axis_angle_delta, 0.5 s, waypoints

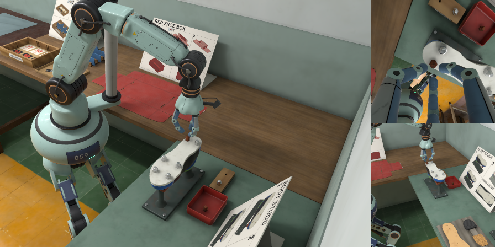R 402 272 204, 1 -1 -100, 39 -92 1, 25, tips 0 -20 147, 18 10 146, -17 10 146. Camera 1125 -283 915, -64 48 -60, 57 82 5

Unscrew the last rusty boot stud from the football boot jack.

position: 0.1 0.0 -3.3; rotation: -0.01 0.00 1.00 0.5; gripper: 2.4; thumb: 0.0 0.1 0.0; index: 0.0 0.0 0.0; middle: 0.1 0.1 0.0
